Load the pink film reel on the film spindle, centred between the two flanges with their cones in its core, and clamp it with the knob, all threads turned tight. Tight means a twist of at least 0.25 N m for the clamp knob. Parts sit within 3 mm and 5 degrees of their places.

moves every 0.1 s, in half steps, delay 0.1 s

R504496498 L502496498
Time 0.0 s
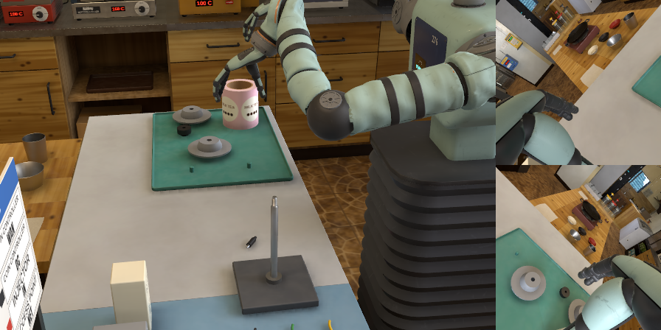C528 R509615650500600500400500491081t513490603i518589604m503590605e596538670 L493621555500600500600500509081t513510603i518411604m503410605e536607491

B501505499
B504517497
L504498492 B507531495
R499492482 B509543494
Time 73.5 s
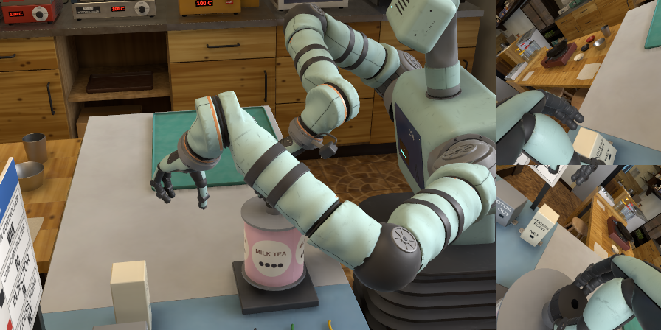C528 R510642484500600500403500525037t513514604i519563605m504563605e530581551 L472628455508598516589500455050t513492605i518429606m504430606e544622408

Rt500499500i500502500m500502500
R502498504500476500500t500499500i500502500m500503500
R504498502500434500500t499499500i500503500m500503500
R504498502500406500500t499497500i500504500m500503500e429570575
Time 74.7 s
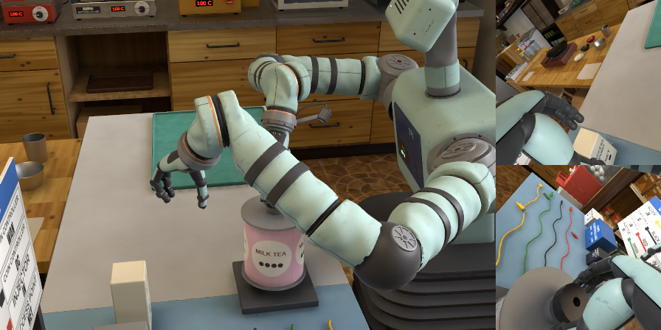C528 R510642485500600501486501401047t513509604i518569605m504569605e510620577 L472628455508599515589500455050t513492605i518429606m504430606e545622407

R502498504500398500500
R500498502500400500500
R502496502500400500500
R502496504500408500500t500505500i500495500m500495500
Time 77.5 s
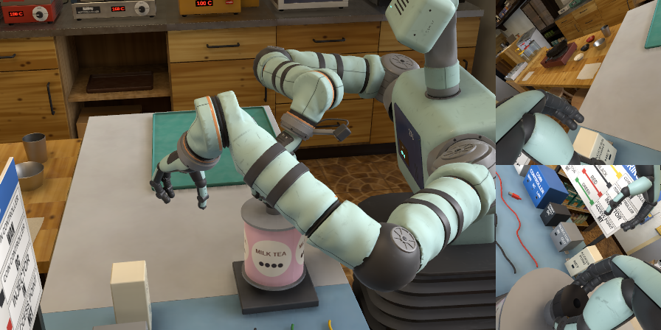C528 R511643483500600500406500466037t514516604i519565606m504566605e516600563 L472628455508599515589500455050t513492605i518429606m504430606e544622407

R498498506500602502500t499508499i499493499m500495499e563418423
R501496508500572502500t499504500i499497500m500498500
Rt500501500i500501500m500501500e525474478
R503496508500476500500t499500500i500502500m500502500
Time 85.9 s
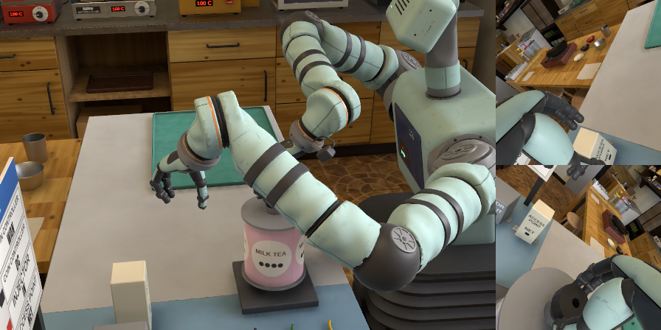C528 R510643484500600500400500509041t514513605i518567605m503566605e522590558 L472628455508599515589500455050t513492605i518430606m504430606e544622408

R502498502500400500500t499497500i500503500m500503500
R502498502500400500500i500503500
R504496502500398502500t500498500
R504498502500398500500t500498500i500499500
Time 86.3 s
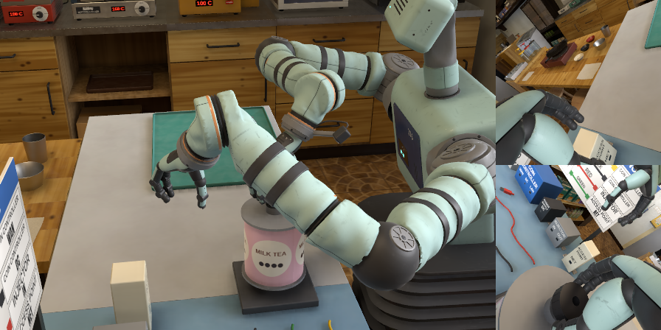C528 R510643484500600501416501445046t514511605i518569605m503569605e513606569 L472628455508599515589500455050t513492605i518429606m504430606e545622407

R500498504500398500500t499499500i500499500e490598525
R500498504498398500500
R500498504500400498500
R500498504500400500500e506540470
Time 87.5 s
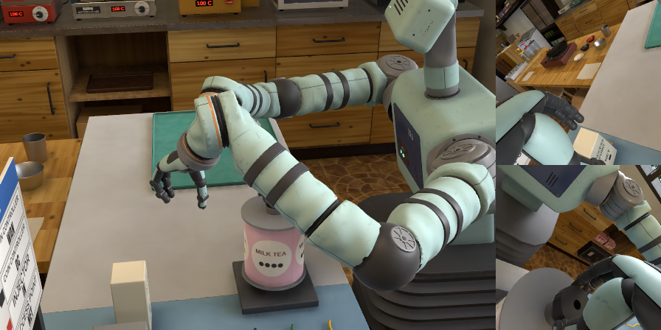C528 R510643484501600499596499471040t514512605i518565606m503565606e517621551 L472628455508599515589500455050t513492605i518429606m504430606e545622407

Rt502536488i499478494m501489497
R502496504500500502500t502536487i499477494m501488496
Rt502533489m500487496
Rt501525493i500483496m500489497
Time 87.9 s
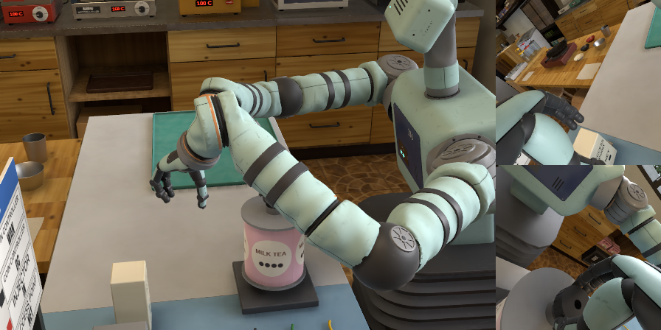C528 R510643485500600499596499471036t514516604i517564605m503565605e517621551 L472628455508599515589500455050t513492605i518429606m504430606e545622407

R504496502502530500500t499517496i500488498m500492498
R504498502502574500500t499511498i500492499m501495499e478544554
R502498504498596502500t499506499i499497500m501497500
R500496504498600502500t499505500
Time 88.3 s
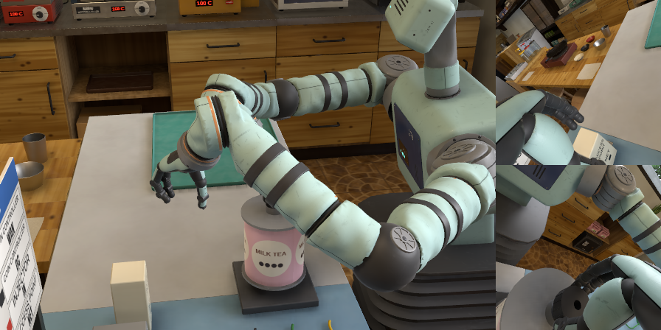C528 R511643485500600501585500447037t513514605i518563605m503564605e515625557 L472628455508598516589500455050t513492605i518429606m504430606e545622407

R500498502498602500500t500505499m500497499
R500498502498602500500t501504500e490506557
R500498502498602500500i500497499
R498498502498602500500t501506499i500495499m500495499
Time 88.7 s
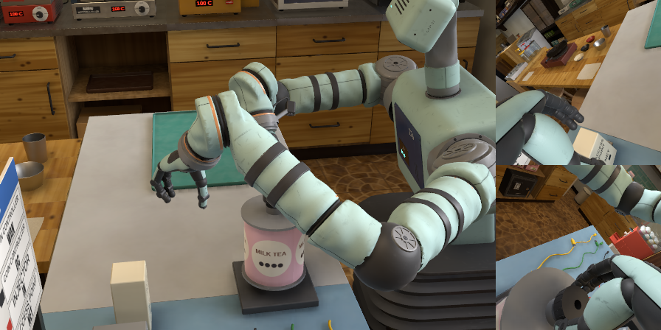C528 R511643484499600500513500401039t512514605i518564606m504566605e511628574 L472628455508598516589500455050t513492605i518429606m504430606e545622407

R498498504500600500500t501511498i500492499m500493499e497448512
R498498504500602500500t501517496i499488498m500491498
R498498504500602500500t501519496i499485497m500490498
R498498504500602502500t501518496i499486497
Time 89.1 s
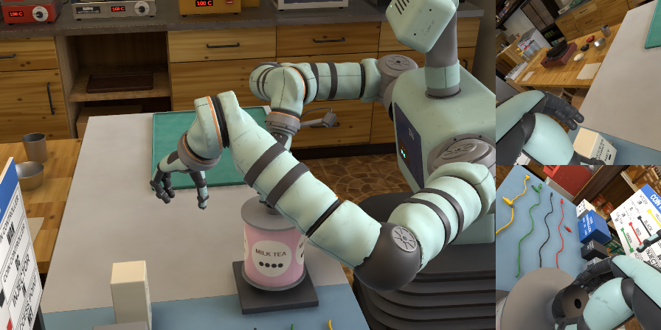C528 R511643484500600500448500414037t513515604i519564605m504565605e511618575 L472628455508598515589500455050t513492605i518429606m504430606e545622407

R498496504500602502500t500515497i499488498m500491498
R498496506500604502500t500514497i498489498m500492498
R498496506502604502500t500512498i498491499m500493499
R499496508502602502500t499510499i499492499m500494499e564432415
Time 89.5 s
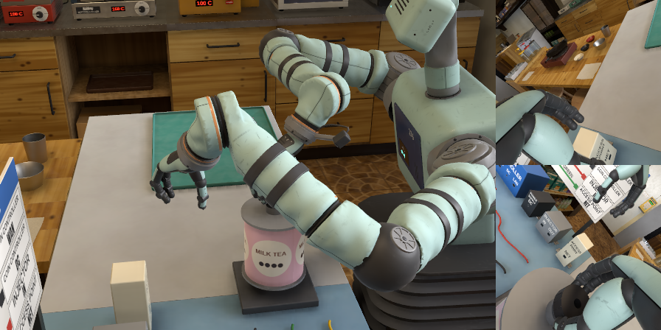C528 R510643483501600500403500475037t514515604i519564605m503565605e518595563 L472628455508598515589500455050t513492605i518429606m504430606e544622408

R501496508500572502500t499505500i500496500m500498500e548460440
Rt499501500i501500500m500501500e520486474
R503496508502474500500t499500500i500501500m500502500
R503498508502428500500t500499500i500502500m500502500
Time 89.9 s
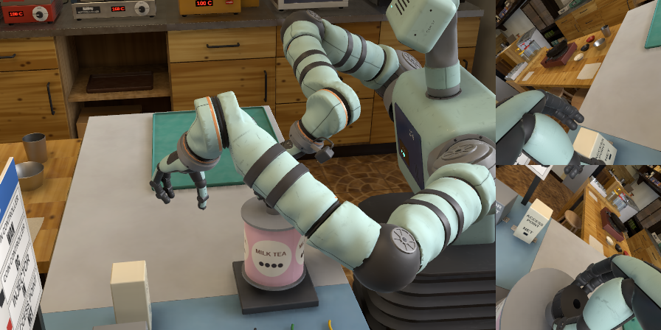C528 R510643483500600500403500522039t515514605i519565606m503566606e525586554 L472628455508598516589500455050t513492605i518429606m504430606e544622408

R502498506500406500500t499498500i500502500m500502500e433584575 Le496502502
R502498504500400500500t499496500i500503500m500504500
R502498502500398502500m500503500
R502498502500398502500
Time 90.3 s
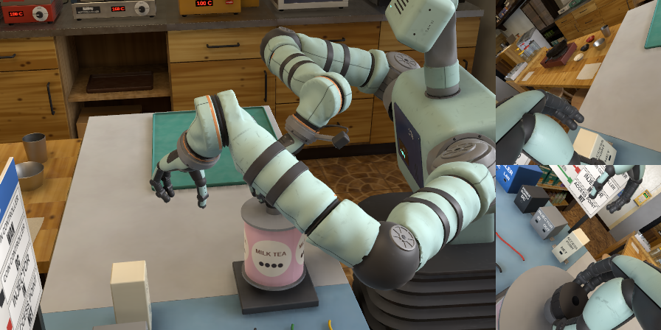C528 R510643484500600500411500454045t514511605i519569606m503569606e513606570 L472628456508599515589500455050t513492605i518429606m504430606e545622407

R502498504500398500500e479604542
R502498504500398500500i499500500
R500498504500398500500
R500498504500400500500m500499500e503562486
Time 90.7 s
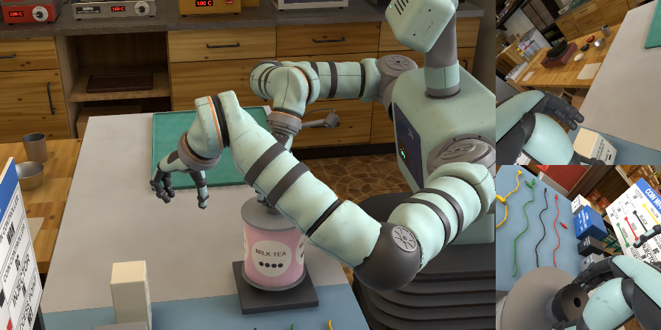C528 R511643484499600500470500405047t514510605i519569606m503570606e510624576 L472628455508599515589500455050t513492605i518429606m504430606e545622407

R500498504500400500500t499500500
R500498504500398500500
R502498504500398500500
R502498502500398500500i500499500m500498500
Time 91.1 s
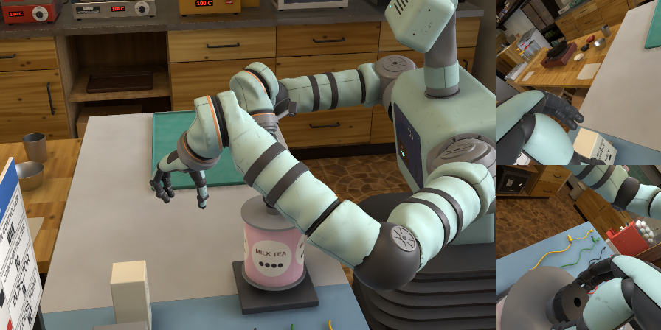C528 R510643485500600500546500411047t513509605i518569606m503569606e512629567 L472628455508599515589500455050t513492605i518429606m504430606e545622407

R502496502500400500500t500504500i500495500m500494500
R502496504502402502500
R502496502500430502500t500505500i500495500
R500496502500472502500t500500499i500499500m500499500
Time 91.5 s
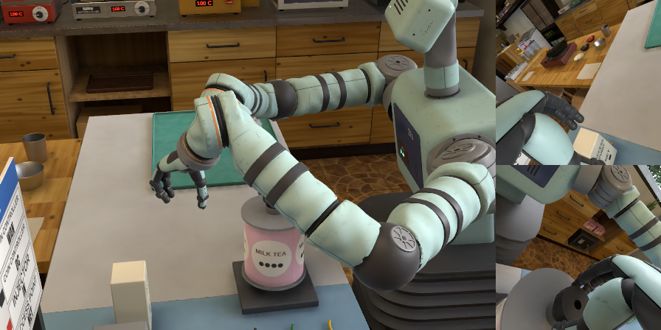C528 R510643485501600499591498459041t513512605i518566606m503565606e516623554 L472628455508599515589500455050t513492605i518429606m504430606e545622407

Rt500513498i499492499m500496499
R502498506t501526493i499484496m500491497
R502498504500500502500t502532490i499478494m501487496
Rt501526492i500482495m501489496
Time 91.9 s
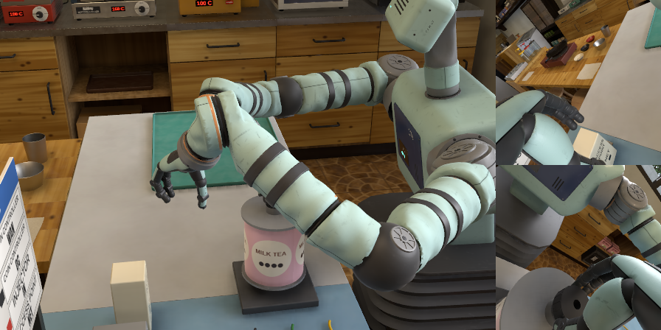C528 R510643485501600499596499471036t513515604i518563605m503564605e517620551 L472628455508599515589500455050t513492605i518430606m504430606e545622407

Rt500521495i500484497m501489498
R504498504502530502500t499514497i499489498m501492498
R504498504502574500500t499510499i499492499m500494499e476542556
R502498504500596500500t500508499i499495499m500495499
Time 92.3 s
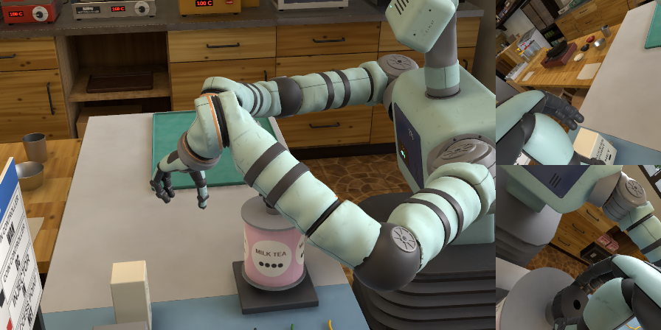C528 R511643485500600500589500455036t512514604i518562605m504564605e515625557 L472628455508598516589500455050t513492605i518429606m504430606e545622407

R500498504498600500500t501506499i500497499m500496499
R500498502498602500500t502505499i500498499e487528567
R500498502498602500500t502503500i499497500m500496499
R500498502498602500500t502506500i499495500m500494499
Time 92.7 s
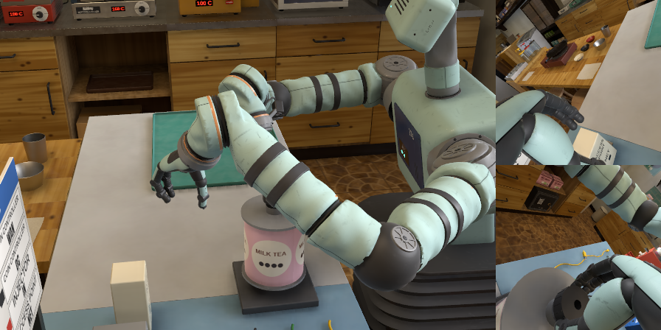C528 R511643484500600501533501406038t512514604i519564605m503565606e511629572 L472628455508598516589500455050t513492605i518430606m504430606e545622407

R500498504498602500500t501511499i499491499m500492499e494464532
R500498504498602500500t501517497i499487498m500490498
R500498504500602502500t501515497i499488498m500491498
R498498504500602502500t501511498i499491498m500493498
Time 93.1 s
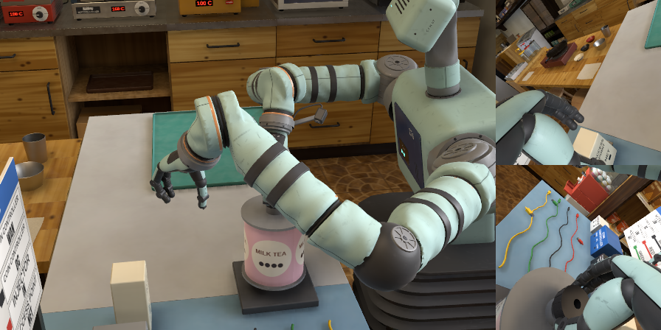C528 R511643484500600500466500406037t513515605i518564606m503565606e510621576 L472628455508598516589500455050t513492605i518429606m504430606e545622407

R498498504500602500500t500507499i499493499m501494499e519414457
R500498506500602500500t499504499i499495499m501495499
R500498506500604502500
R500498506500604502500t498505499
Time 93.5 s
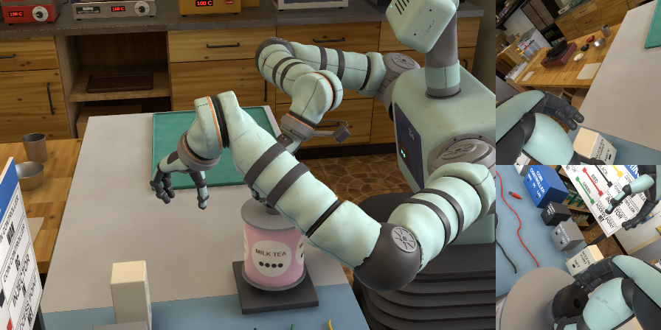C528 R510643484501600500410501457037t514515604i518564605m504565606e515601567 L472628455508598515589500455050t513492605i518429606m504430606e544622408

R500496506502602502500t498507499i500494499m500494499
R500496506502572502500t499503500i500497500m500498500
Rt500501500i500501500m500501500
R503496508500474500500t500499500i500502500m500502500e475524522
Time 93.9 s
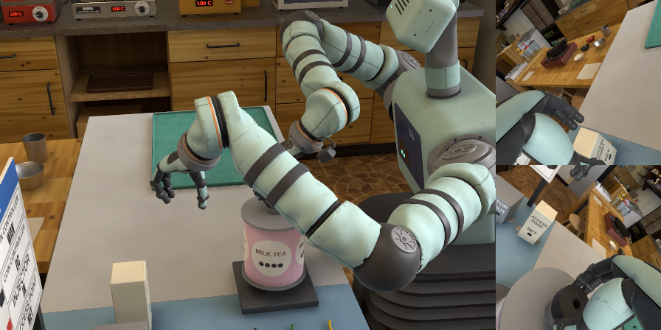C528 R510644483500600501403500524038t514514604i519564605m504564606e528585552 L472628455508598516589500455050t513492605i518430606m504430606e544622408

R505498508500428500500t500499500i500503500m500502500e442558560
R502498506500404500500t499498500i500502500m500503500
R502496502500398500500t500497500i500503500m500504500
R504496500500398500500m500503500
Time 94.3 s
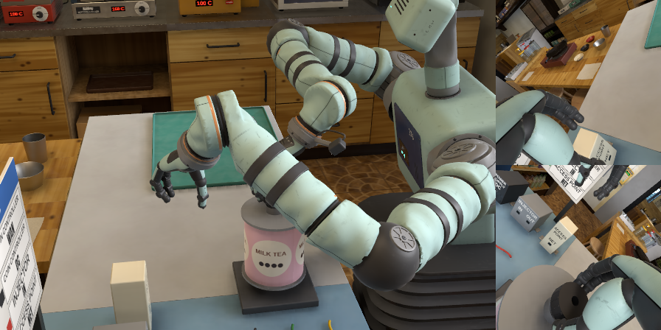C528 R510644484500600501402500481042t514512604i518567605m504566606e518594562 L472628456508599515589500455050t513492605i518429606m504430606e544622408

R504498502500398500500t500498500m500502500
R502498504498398500500t499499500
R500498506498398500500i499500500e488598529
R500498506500398500500
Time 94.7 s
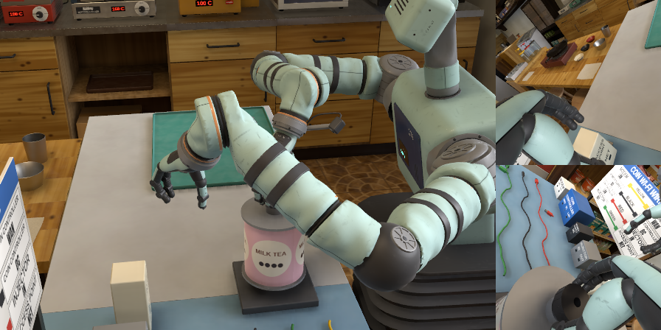C528 R511643484500600501452501412047t514510604i518569605m504569606e510620576 L472628455508599515589500455050t513492605i518429606m504430606e545622407

R500498504500400500500t499500500
R502498502498400500500e506544470
R502498502500398500500
R500498504500398500500
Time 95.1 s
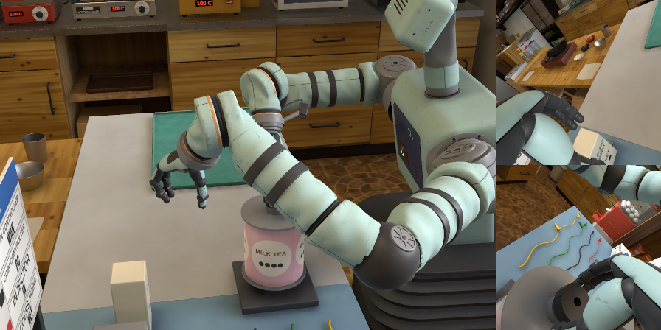C528 R510644485500600500528500404047t513509604i517569605m504570606e511629570 L472628455508599515589500455050t513492605i518429606m504430606e545622407

R502496504500400500500t500501500i500499500m500498499
R502496502500400500500t500505500i500495500m500494499
R500496502500400500500
R502498502500430502500t500505500i500495500
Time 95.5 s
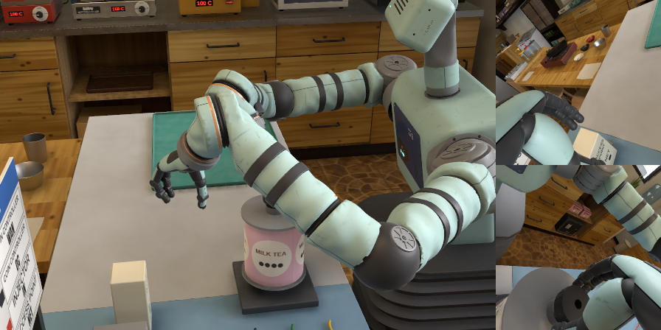C528 R510643485501600499582499443045t513510604i517568605m504568605e514625559 L472628455508599515589500455050t513492605i518429606m504430606e545622407

R502498502500472504500t500505500m500499500
Rt501521496i500488498m500495499
R502496506t502535488i500479494m500490497
R502496504502502502500t502535487i500478493m500489496
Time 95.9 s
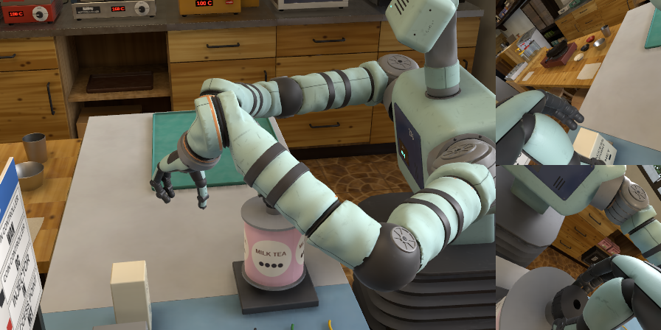C528 R510643485501600499596499472037t514515605i518564605m504565605e517620551 L472628455508599515589500455050t513492605i518430606m504430606e545622408

R504496502502532500500t501530490i499479494m500487497
R506496504500574500500t500523493i499483496m500490498e476546556
R504496504500596502500t500518496i499488498m500493499
R502498502500600500500t500513497i499492499m500494499
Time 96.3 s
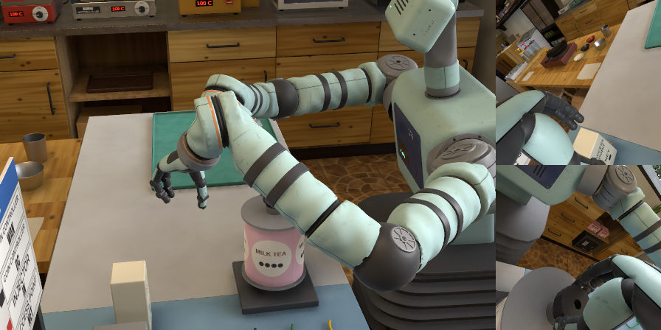C528 R511643485500600500579500439035t512516604i518563605m503565605e513627561 L472628455508599515589500455050t513492605i518430606m504430606e545622407

R500498502498600500500t501509498i499494499m500495499
R500498502498602500500t501506499i499495499m500496499
R500498502498602500500t500504500i499496500m501497500e491484547
R500498502498602500500m501496500
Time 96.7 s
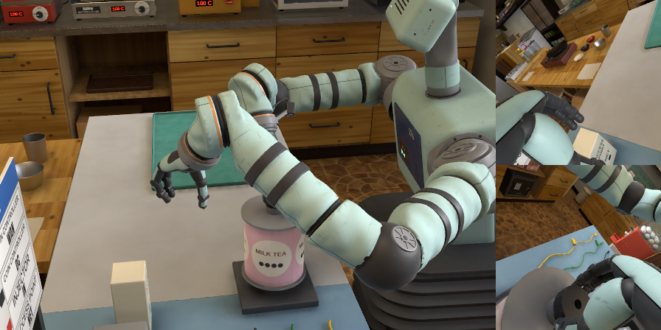C528 R511644484500600500513500401037t513515604i518564605m503565605e510627575 L472628455508599516589500455050t513492605i518429606m504430606e545622407

R498498504500602500500t500509499i499493499m500494499e499446512
R498498504500600500500t501512498i500491499
R500498504500602502500t500510499i500492499m500494499
R498498504500602502500t500508499i500493499m500495499
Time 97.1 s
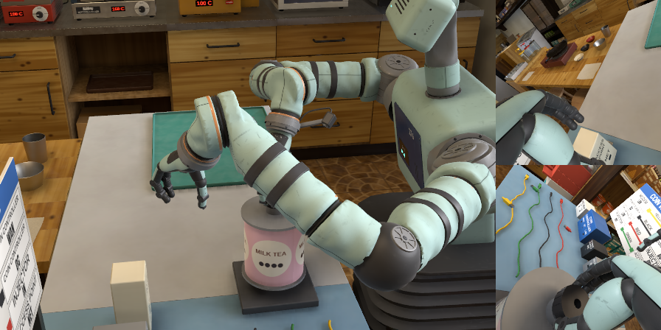C528 R511644484500600500440500420037t513516605i518564606m503566605e511611574 L472628455508598516589500455050t513492605i518430606m504430606e545622407

R498498504500602500500t500506499i499494499m500495499
R498498506500604500500t500504499i499495499m500496499
R498498506502604502500t499504499i499496499
R498496506502600502500t499505499i499495499m500496499e566430413
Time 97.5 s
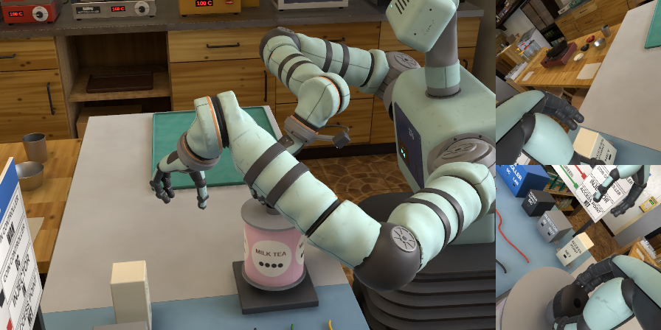C528 R510644483501600499403501476037t514515605i518565606m504565605e518595563 L472628455508598515589500455050t513492605i518429606m504430606e545622408

R500494506502572502500t499503500i500498500m500498500
Rt500501500i500501500m500501500
R503496508500476502500t500499500i500502500m500502500
R503498508500428502500t500499500i500502500m500502500e446554556
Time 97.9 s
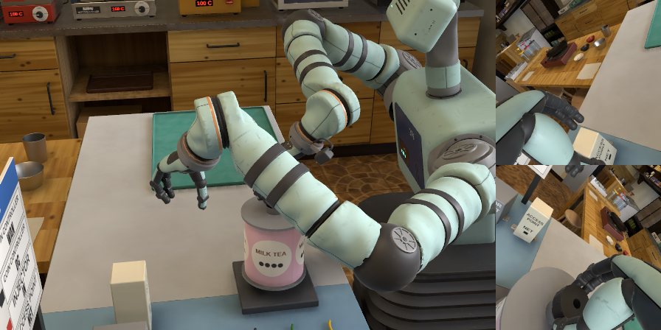C528 R510644483500600500403500523039t515514605i519565605m504566605e526586554 L472628455508598516589500455050t513492605i518429606m504430606e544622408

R502496506502404500500t499498500i500502500m500503500e431586575 Le496502502
R502496504502398500500t499497500i500503500m500504500
R502498502500398500500i500503500m500503500
R502498502500398500500t500498500m500501500
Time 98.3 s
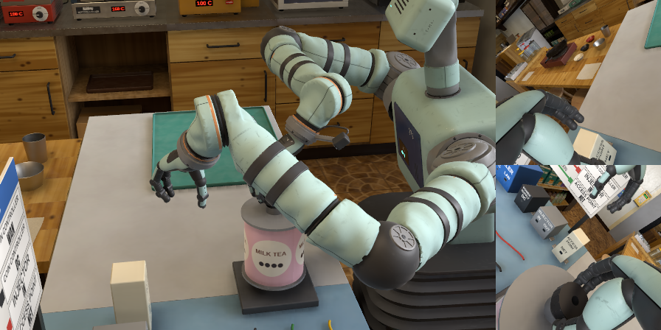C528 R511644484500600501412500453045t514512605i518569605m504569605e513605570 L472628456508599515589500455050t513492605i518429606m504430606e545622407

R502498504500398500500t500498500i500501500
R500498504500400500500t499499500i500499500m500499500
R500498504500398500500e496582506
R500498504500398500500i499499500
